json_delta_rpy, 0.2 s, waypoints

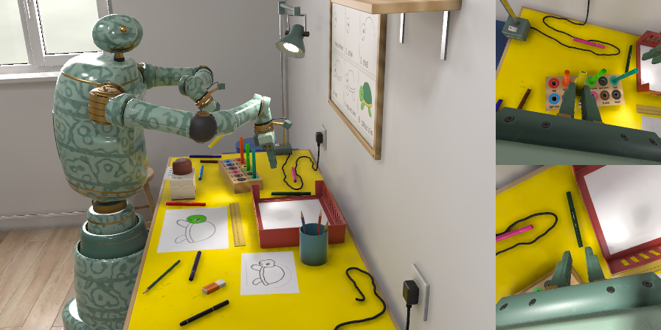R 615 -122 123, 20 -3 -98, -15 -99 0, 23. L 466 91 204, 62 -1 -78, -3 -100 -1, 11. Base. Camera 460 -1881 769, 3 94 -35, 100 -5 -4

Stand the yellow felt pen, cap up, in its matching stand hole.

{"right": {"position": {"x": 0.1, "y": 0.2, "z": 0.0}}, "left": {"position": {"x": 6.9, "y": -15.4, "z": -12.8}, "rotation": {"roll": -0.3, "pitch": -1.9, "yaw": 0.5}, "grip": 0.00}}
